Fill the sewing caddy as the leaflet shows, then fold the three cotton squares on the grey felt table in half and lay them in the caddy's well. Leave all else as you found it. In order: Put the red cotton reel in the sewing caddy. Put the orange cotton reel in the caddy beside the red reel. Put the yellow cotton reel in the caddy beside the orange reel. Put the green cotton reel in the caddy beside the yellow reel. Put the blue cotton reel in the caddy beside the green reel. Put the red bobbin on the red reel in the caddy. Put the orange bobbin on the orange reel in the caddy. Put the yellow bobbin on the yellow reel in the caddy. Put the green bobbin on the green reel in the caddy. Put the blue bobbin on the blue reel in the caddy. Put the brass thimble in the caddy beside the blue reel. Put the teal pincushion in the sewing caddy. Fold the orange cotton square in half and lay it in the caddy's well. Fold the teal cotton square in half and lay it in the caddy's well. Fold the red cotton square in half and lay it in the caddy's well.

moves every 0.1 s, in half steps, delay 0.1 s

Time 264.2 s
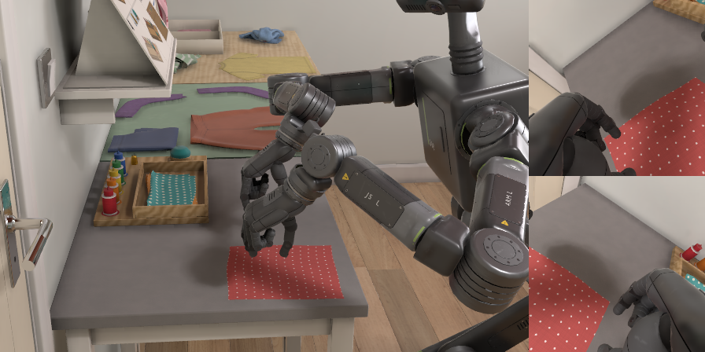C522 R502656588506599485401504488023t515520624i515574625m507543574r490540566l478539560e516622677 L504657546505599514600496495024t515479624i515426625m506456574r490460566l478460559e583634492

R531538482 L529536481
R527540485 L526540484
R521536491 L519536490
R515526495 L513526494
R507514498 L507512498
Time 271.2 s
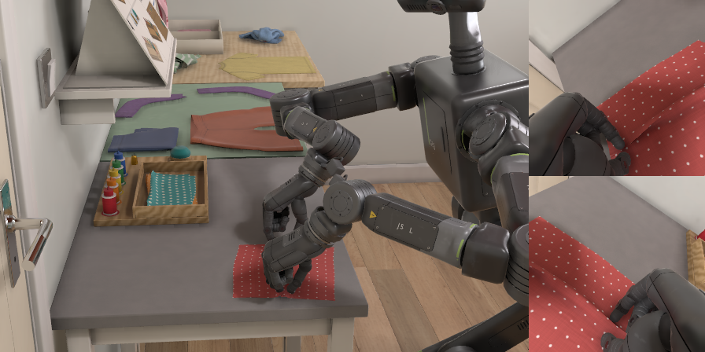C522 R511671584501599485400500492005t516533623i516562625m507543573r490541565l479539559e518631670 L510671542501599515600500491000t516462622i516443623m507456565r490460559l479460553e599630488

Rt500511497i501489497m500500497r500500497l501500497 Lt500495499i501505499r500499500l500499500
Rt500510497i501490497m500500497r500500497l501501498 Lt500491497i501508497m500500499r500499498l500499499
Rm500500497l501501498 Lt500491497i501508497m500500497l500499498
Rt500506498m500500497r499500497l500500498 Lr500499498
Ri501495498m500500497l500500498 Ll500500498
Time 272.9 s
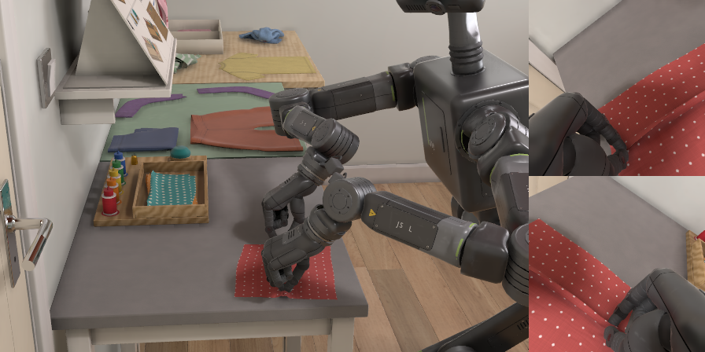C522 R510670584502599486400501492000t516540622i517554623m507545563r490543556l478541551e518630670 L510670542502599515600500491000t515458622i517448623m506456563r490457556l478458551e599630488

R501484503 L501482503t500497500i500503499
R501484503i501493498e499486497 L502484501t500501502i500500502m500502512r500503510l501503509
R502488501t500507498 L502486501t500499502
R502490501 L501490503t500498501i500503501
Rt500509497i501492497 L501494503t501496499i501505499m500499502
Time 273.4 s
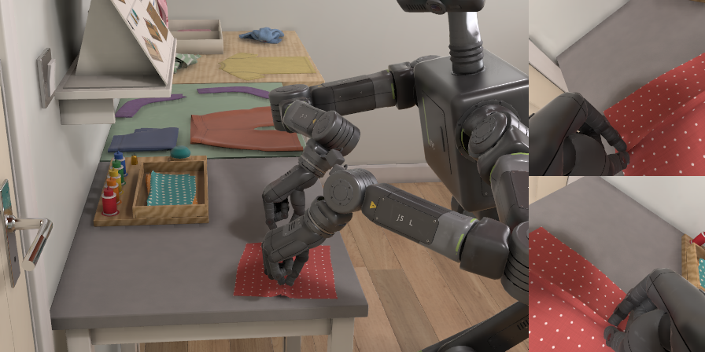C522 R510666584501599486400500492000t516541622i517554623m507545563r490543556l478541551e517627670 L510666542502599515600500491000t515460624i516446626m506457572r490460564l478461558e598629487

Lt501490496i502511496m500499498r500499499l500499499
Lt501492498i501508498m500500497r500500497l501500497
Lt501496499i500502499m500500497r500500497l501500497
Lt501496499i500501500l500500499
Lt501494498i501505498l500499500
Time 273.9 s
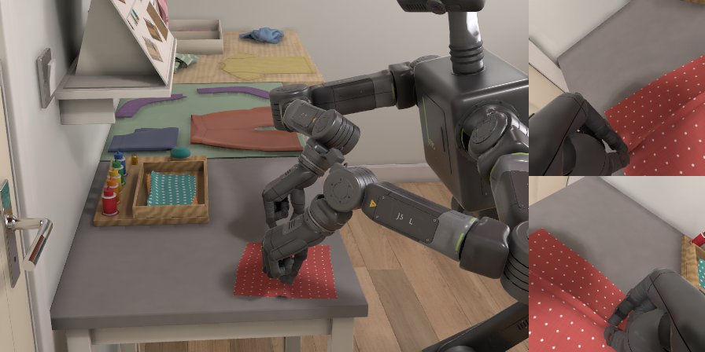C522 R510666584502599486400500492000t516541623i516554624m507545563r490543556l478541551e517627670 L510666542502599515600500491000t514459625i517448626m506456571r490460563l479461557e598629487

Lt501497499i501502499
L501498503t500507500i499494501m500500502r500500502l500500501
L501500503t500515500i498485500m500500503l500500502
Ri502491497 L500500504499500502500t500516500i498485500m500500503r500500502
Rt501509497 L500500504r500500502
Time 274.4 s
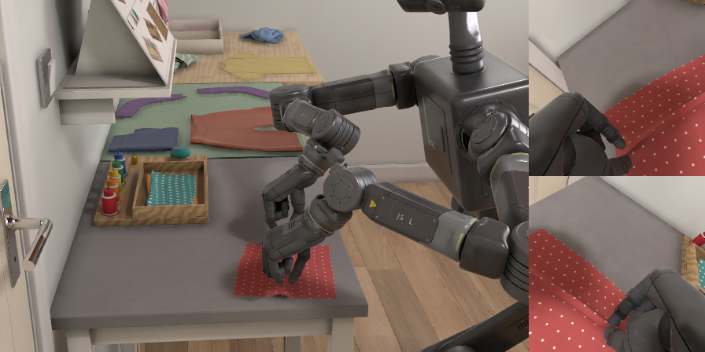C522 R510666584502599486400500492000t515541623i516554624m507545563r490543556l478541551e517627670 L510666542501599515600500491006t515468625i516438626m506456573r490460564l478461558e598629488

L500500504t500504500l501500501
L501502503499500502500
Ri501490496 L499502502
hold
Rt501510496 L501498503
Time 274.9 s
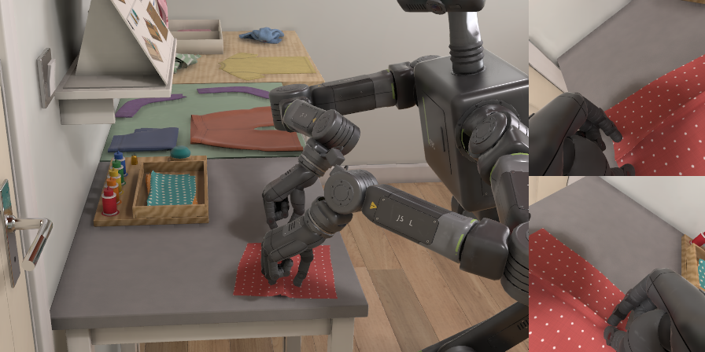C522 R511666584502599486400500492000t516541623i517554624m507545563r490543556l478541551e517627670 L510667542500599515600501491017t515475625i515431626m506456574r490460566l479461559e598629488

L501500503
L501504503
L501508503
L501512503
L501512503
L501512503
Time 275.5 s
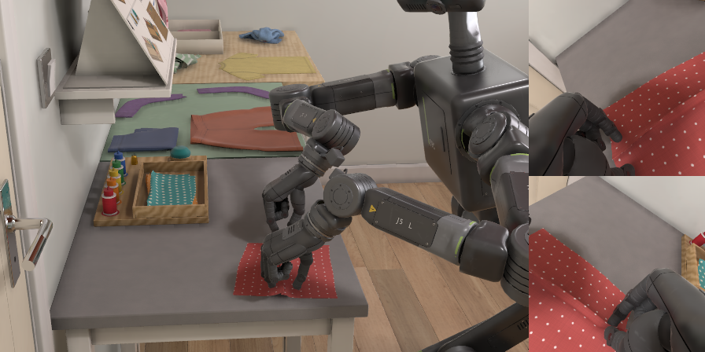C522 R510666584502599486400500492000t515541623i517554624m507545563r490543556l478541551e517627670 L510669542500599515600501491017t515475625i515431626m506456574r490460566l479461559e598630488

Rt501510497 L501510503
L504508501
L504508501
L502508501500500500500
hold
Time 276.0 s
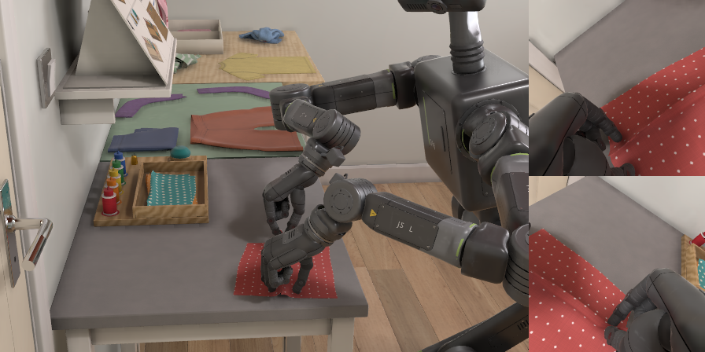C522 R511666584502599486400500492000t515541623i517555624m507545563r490543556l478541551e517627670 L510671542500599514600501491016t515474624i515431626m506456574r490460566l479461559e599630488

hold
hold
hold
Lt500498500i500503500
Lt500493499i501508498m500500499r500500499
Lt501488498i502513497m500500497r500500497l500500497
